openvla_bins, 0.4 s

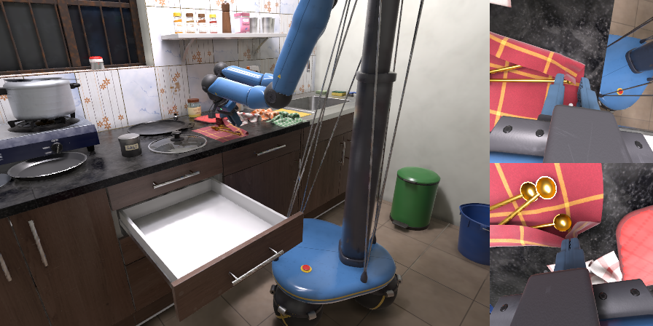R -114 -249 1497, 1 94 35, -66 -26 71, 1. L -37 -185 1317, 46 61 64, 66 25 -71, 22. Base. Camera 1182, -4 -93 -37

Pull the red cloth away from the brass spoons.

143 131 144 106 119 152 0 128 128 128 128 128 128 61 128 128 128
